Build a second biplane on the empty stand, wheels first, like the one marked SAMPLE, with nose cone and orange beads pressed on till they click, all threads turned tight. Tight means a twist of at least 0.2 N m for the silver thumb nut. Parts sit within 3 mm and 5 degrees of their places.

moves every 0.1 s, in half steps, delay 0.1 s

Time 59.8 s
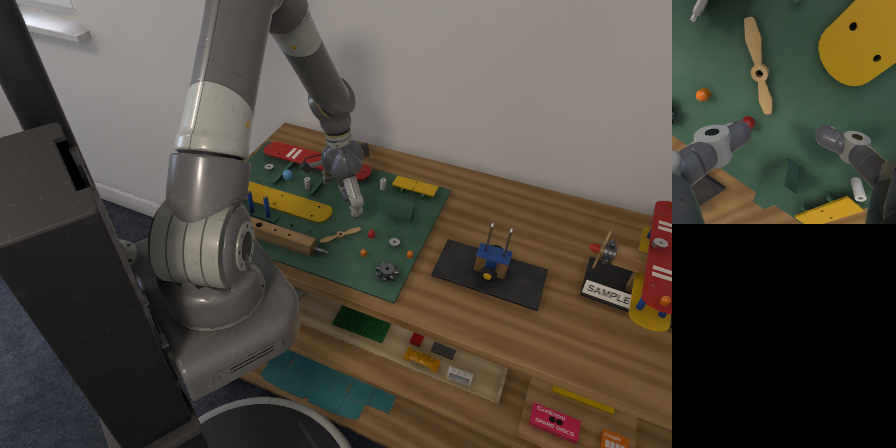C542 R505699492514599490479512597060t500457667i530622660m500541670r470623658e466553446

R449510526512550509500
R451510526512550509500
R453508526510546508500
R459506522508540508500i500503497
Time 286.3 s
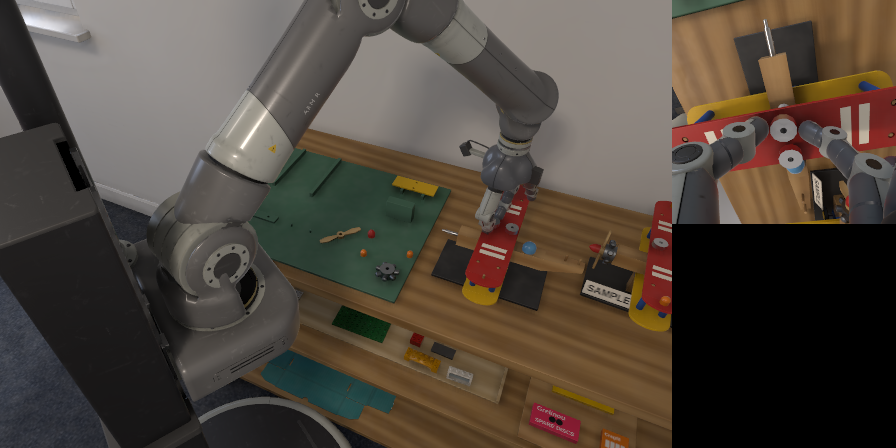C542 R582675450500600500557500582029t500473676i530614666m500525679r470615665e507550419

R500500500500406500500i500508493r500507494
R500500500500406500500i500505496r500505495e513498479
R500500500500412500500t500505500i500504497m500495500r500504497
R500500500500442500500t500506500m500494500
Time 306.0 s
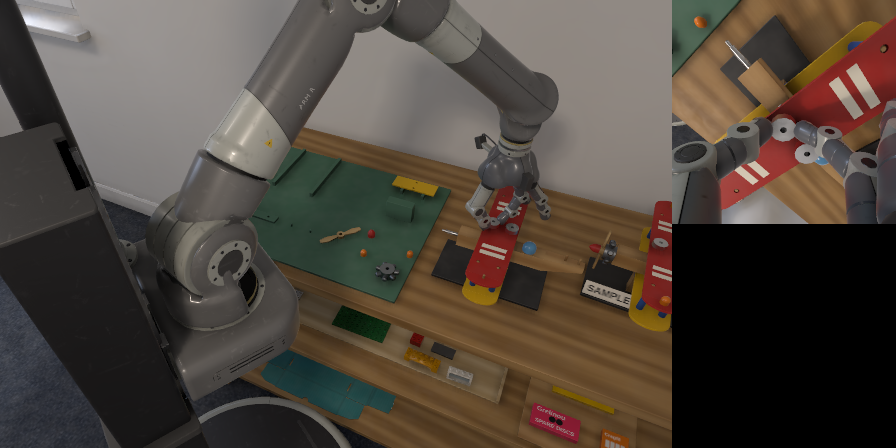C542 R582675450500600500594500534020t500477676i530603674m500520678r470605671e504551424

Rr500495502
Rt500508498i500502499m500488496r500498501
R500500500500502500500t500503499i500498501m500496499r500501500
Rt500499500i500497502m500501500r500503499
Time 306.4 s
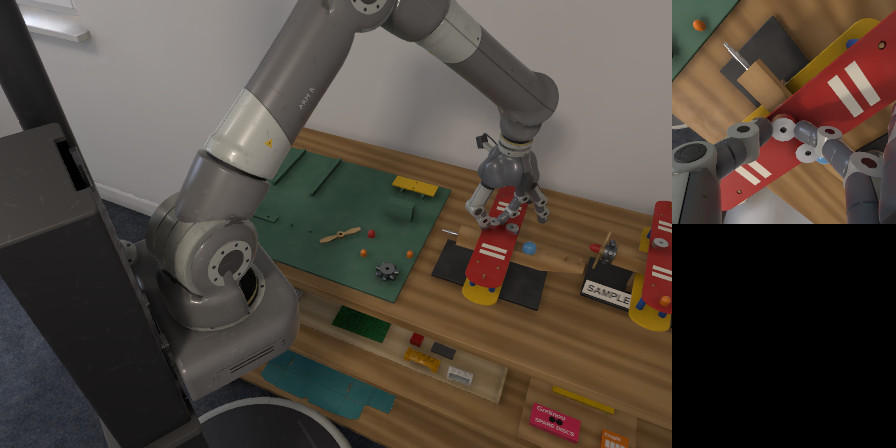C542 R582675450500600500594500533020t500477676i530607671m500520678r470598675e504551424

R498500500500498500500t500498500m500502500r500502499
R500500500500488500500t500497500m500503500
R500500500500454500500t500497500m500503500
R500500500500420500500i500501500r500502499
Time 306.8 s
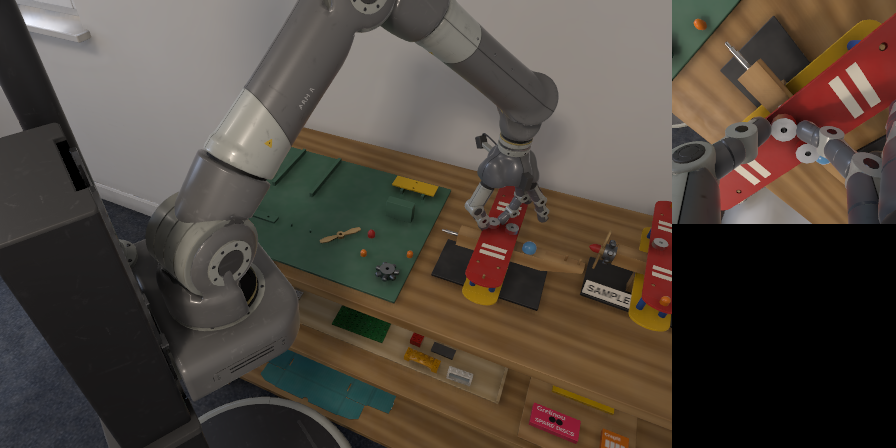C542 R582675450500600500593500536024t500475676i530605672m500522678r470601674e504551424

R500500498500406500500i500508495r500510494
R500500500500404500500i500512492m500501500r500515490
R500500500500406500500i500509493r500517488
R500498500500406500500i500513490r500513490
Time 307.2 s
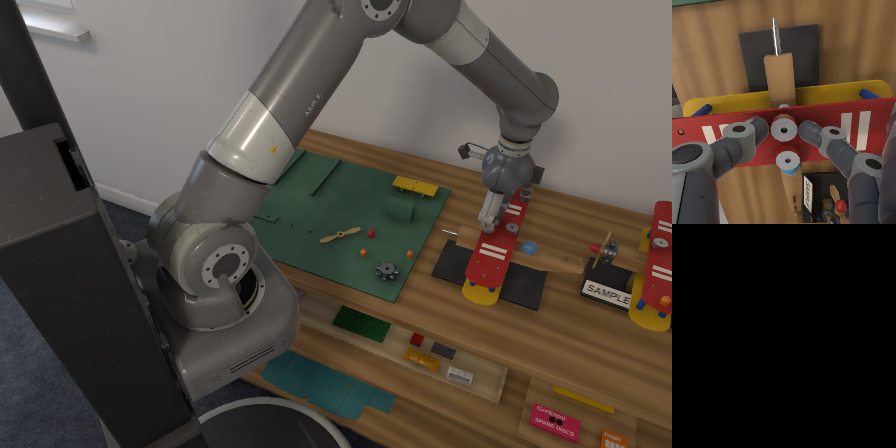C542 R582675450500600500550500587029t500473676i530609670m500525678r470609669e508550417

R500498500500406500500i500511491r500510492
R500500500500412500500t500505500i500510492m500495500r500506494
R500500500500442500500m500494500
R500500500500476500500t500505500r500502498
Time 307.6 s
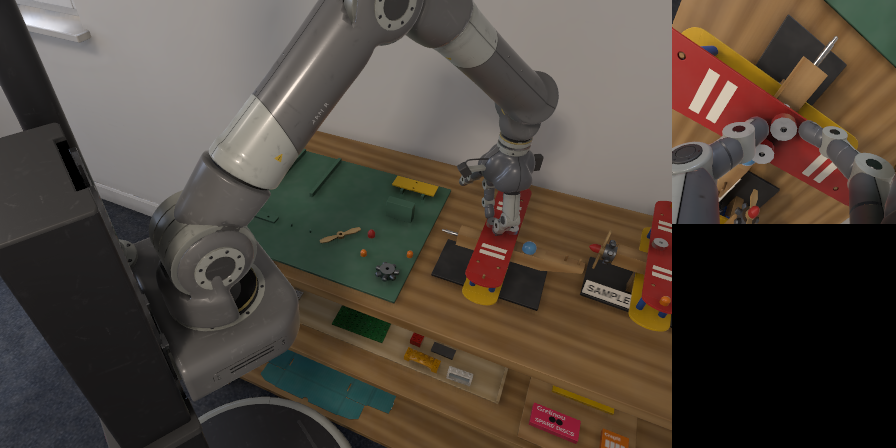C542 R582675450500600500488500599029t500473676i530621660m500525678r470622659e511549411

R500500500500498500500t500501500m500497499
R500500500500514500500t500504498i500499501m500492497r500499501
R500500500500548500500t500508496i500494505m500486494r500495505
R498500500500580500500t500510496i500490508m500484493r500493506e483502527
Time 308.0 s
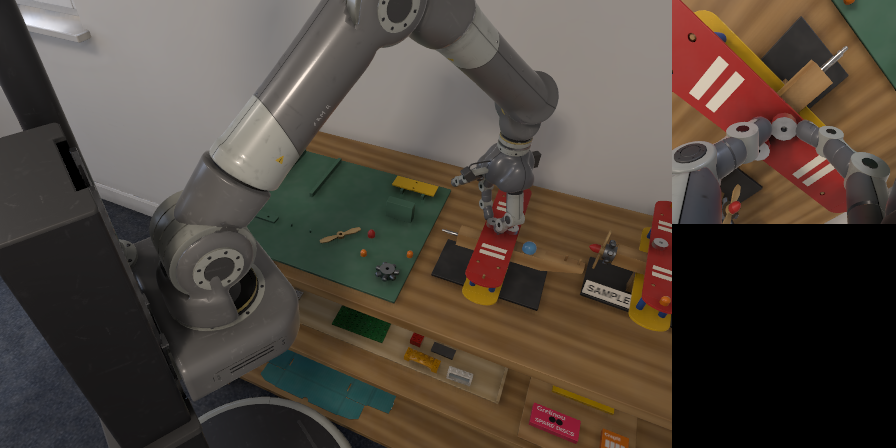C542 R582675450500600500474500596022t500476676i530624657m500522679r470625657e512549411

R498500500500594500500t500511497m500483494r500492506
R500500500500598500500t500510497i500492506m500484494r500492506
R500498500500598500500i500492505r500492506
R500498500500596500500i500492505r500492505
